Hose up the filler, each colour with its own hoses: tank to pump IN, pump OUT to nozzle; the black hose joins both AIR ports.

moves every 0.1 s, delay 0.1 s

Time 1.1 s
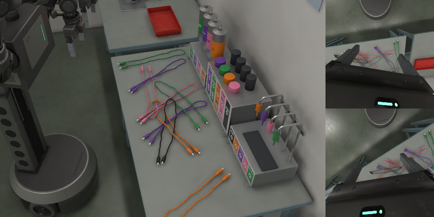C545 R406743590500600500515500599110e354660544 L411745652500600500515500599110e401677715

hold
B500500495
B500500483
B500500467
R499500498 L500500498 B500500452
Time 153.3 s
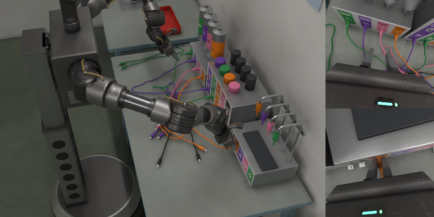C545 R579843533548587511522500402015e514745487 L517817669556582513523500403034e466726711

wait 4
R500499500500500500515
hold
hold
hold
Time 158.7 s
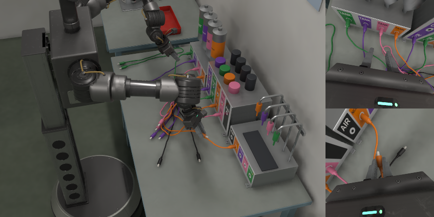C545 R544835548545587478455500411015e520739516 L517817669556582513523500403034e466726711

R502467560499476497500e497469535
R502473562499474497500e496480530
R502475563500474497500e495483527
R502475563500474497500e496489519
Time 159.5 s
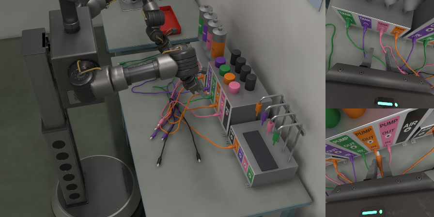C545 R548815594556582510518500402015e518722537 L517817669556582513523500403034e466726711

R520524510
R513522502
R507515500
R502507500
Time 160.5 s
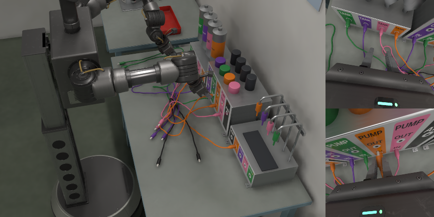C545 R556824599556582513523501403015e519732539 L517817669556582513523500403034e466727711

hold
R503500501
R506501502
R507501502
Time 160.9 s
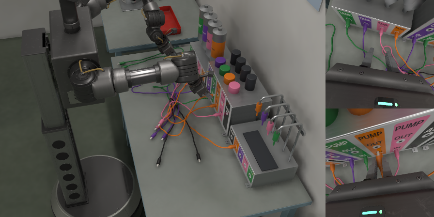C545 R556824599556582513523500403015e519732539 L517817669556582513523500403034e466727711

R508500502
R508499502
R509499502
R509500502
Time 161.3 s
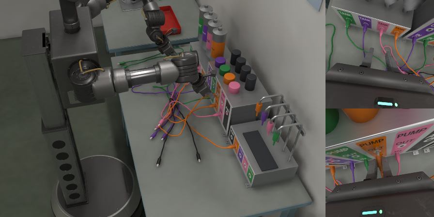C545 R560824600556582513523500403015e519732540 L517817669556582513523500403034e466727711

R510499501
R510499500
hold
hold
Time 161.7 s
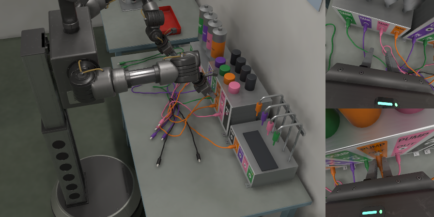C545 R561824600555583514523501403015e519733540 L517817669556582513523500403034e466727711

hold
R511500500500501498500
R515500501501501496500
R518500501
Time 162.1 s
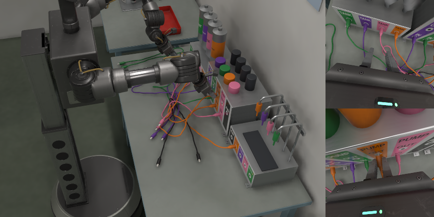C545 R561824600555582514523500403015e519733540 L517817669556582513523500403034e466727711

R520500501501501496500
R520500501501501496500
R518500501
R514499501
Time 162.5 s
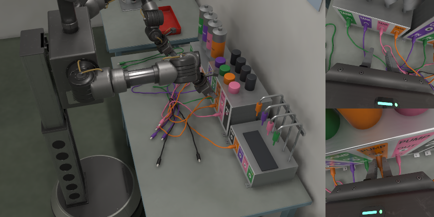C545 R562825601556582514524501403015e519734540 L516817669556582513523500403034e466727711

R508500500500502498500e499497504
R504500500500501499500
R500500500500501500500
hold
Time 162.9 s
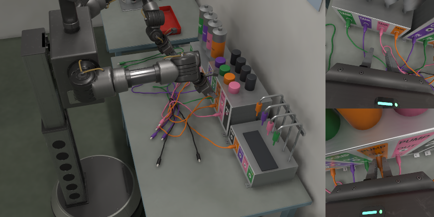C545 R562825601556582514523500403015e519733540 L517817669556582513523500403034e466726711

R500500500
hold
hold
hold
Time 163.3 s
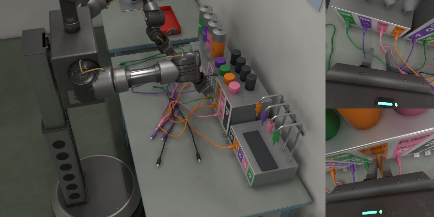C545 R562825601556582513523500403015e519732540 L517817669556582513523500403034e466727711

R504500501500500498500
R509500501501500497500
R513500501501500495500
R517500501501501493500
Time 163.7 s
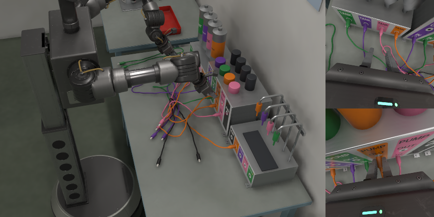C545 R562825601557581514523501403015e518733540 L517817669556582513523500403034e466726711

R519500501501501495500
R520500501501501498500
R520499501500501500500
R518499501500501501500
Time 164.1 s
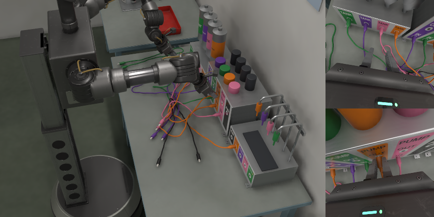C545 R563825601557581514523501403015e518734540 L516817669556582513523500403034e466726711

R516498500499501502500
R514498500500501502500
R510499500500501499500
R505499500501501496500
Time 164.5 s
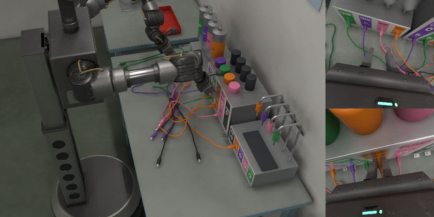C545 R563824601552584513523500403015e518733541 L517817669556582513523500403034e466726711

R500500500
R495500500
R494500500
hold
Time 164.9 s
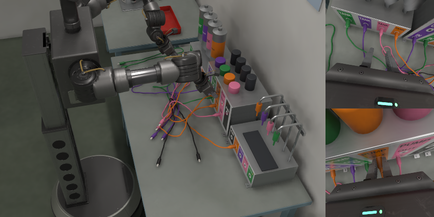C545 R563825601556582513522500403015e519733540 L518818669555582513523500403034e466726711

hold
R498498500500500500500
hold
hold
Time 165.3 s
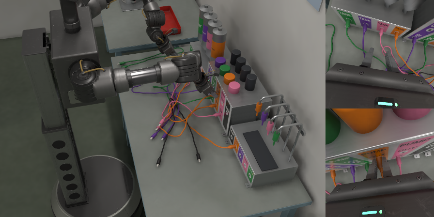C545 R563825601556582513522500402015e519733540 L518817669556582513523500403034e466726711

hold
R499499500
hold
hold
hold
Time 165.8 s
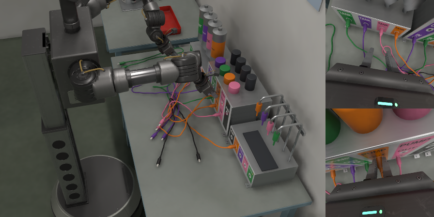C545 R563825601556582513522500403015e518733541 L517817669556582513523500403034e466726711

R500500500
hold
hold
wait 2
R500500500500500500515
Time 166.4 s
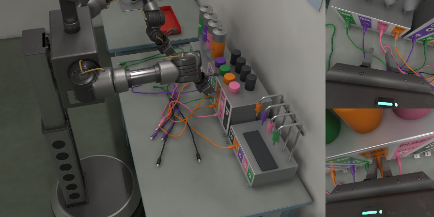C545 R563825601556582513522500403015e518733541 L517817669556582513523500403034e466726711

hold
hold
hold
R497497499
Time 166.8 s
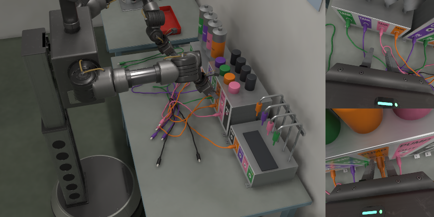C545 R563825601556582513522500403030e518733541 L517817669556582513523500403034e466727711

R493490498
R483485496499501500500
R466483491499503500500
R451487486500507501504
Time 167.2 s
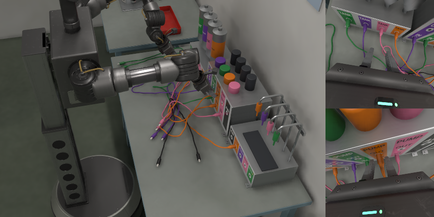C545 R556820599556582512521500402030e518729540 L517817669556582513523500403034e466727711

R441494481500513500500e495488516
R441502481500519500500e488486540
R450505484499526500500e480481557
R460505486499531501500e473479563
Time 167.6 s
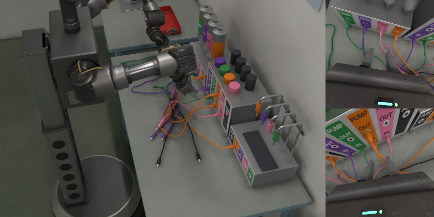C545 R537819593557582502502501400034e517725546 L517817669556582513523500403034e466727711

R469503488499533500500e470481559
R474503488499533500500e476492544
R477503489499533500500e480499534
R479504490499533501500e483501527
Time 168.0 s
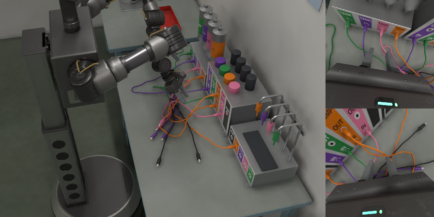C545 R524820588552582477459500409034e507719567 L517817669556582513523500403034e466726711

R481503492499532501500e487505521
R481502493500532500500e489501516
R481502494500532500500e492503512
R482502493500532500500
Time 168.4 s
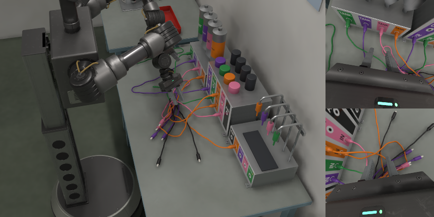C545 R516822585534582454420500440034e500720577 L517817669556582513523500403034e466726711

R483502493500531500500e499509504
R484502493499532500500e498505504
R485502495500532500500e501505500
R485502495500532500500e505506495
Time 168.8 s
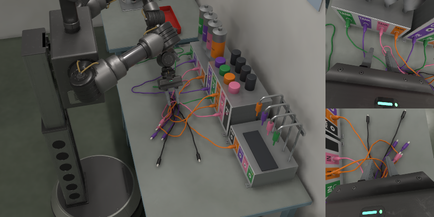C545 R510822583515582444403500475034e500722578 L517817669556582513523500403034e466726711

R485502494500531501500e507505492
R485503494500531501500e509506489
R485505494500531500500e512506484
R486509495500530500500e512509484
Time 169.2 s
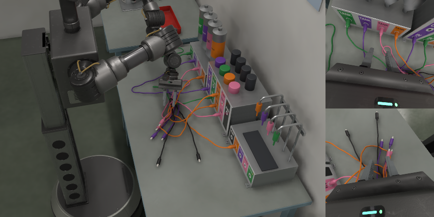C545 R504823581489582443402500518034e502724576 L517817669556582513523500403034e466726711

R488516496500525500500e512514484
R492519497500518500500
R496519498
R499513500 L500499500
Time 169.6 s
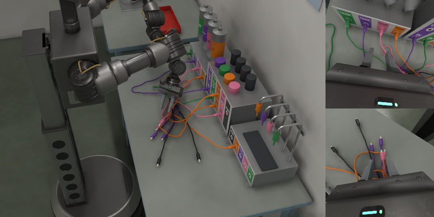C545 R500830579472582449412500548034e507730570 L517817669556582513523500403034e466727711

R499507500
hold
hold
hold
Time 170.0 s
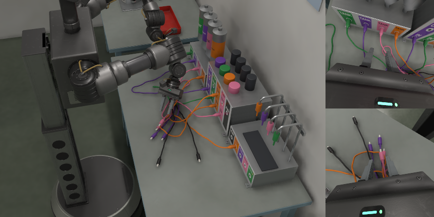C545 R499832579472582449412500548034e507733570 L517817669556582513523500403034e466727711

R499503500500500500492
R498508499
R496514498
R494518496
R494520494
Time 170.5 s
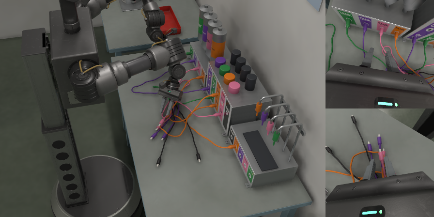C545 R498836579472582449412500548026e507737570 L517817669556582513523500403034e466727711

R494519493501500500500
R495516493
R495513493
R497509495
